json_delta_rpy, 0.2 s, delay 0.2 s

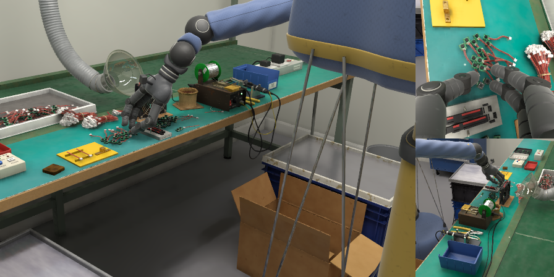R 769 50 37, 29 49 -82, 96 -18 23, 18, tips 0 -21 176, 15 19 178, -15 19 178. Camera -361 928 574, 63 -68 -37, -72 -69 4

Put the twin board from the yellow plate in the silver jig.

{"arm": {"position": {"x": 1.8, "y": -2.4, "z": -3.7}, "rotation": {"roll": -0.2, "pitch": -0.1, "yaw": 0.3}}}
